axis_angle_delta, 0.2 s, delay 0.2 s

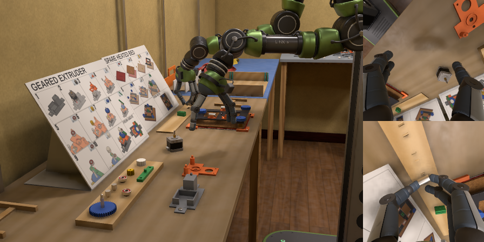R 572 -150 36, -4 2 -100, -95 31 4, 12, tips 0 -15 144, 12 19 147, -12 9 144. L 370 327 97, 0 0 -100, 71 71 0, 122, tips 0 70 146, 12 -69 147, -12 -69 147. Base. Camera 146 1482 444, 26 -93 -28, -97 -26 -2

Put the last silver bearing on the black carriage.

right position: -5.2 5.5 3.5; rotation: -0.01 0.02 -1.00 1.0; gripper: 0.0; thumb: 0.0 0.7 -0.2; index: 0.0 -1.1 -0.3; middle: 0.0 0.0 0.0
left position: 0.0 0.0 0.0; gripper: 12.1; thumb: 0.0 0.0 0.0; index: 0.0 -0.1 0.0; middle: 0.0 -0.1 0.0
base: 0.0 0.0 0.0
